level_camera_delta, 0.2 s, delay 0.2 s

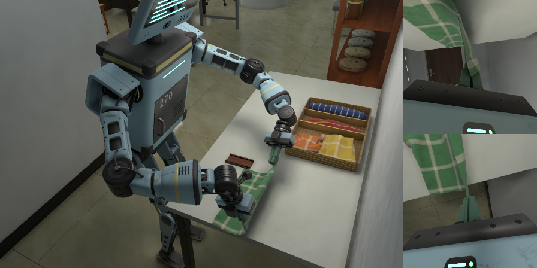R 76 884 705, 25 96 11, 86 -17 -48, 2. L 224 890 984, -41 47 -79, 76 -31 -57, 2. Base. Camera 1825, -4 60 80, 100 7 0

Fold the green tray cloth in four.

R490521504500500500498 L491523506500499500498 B500500500
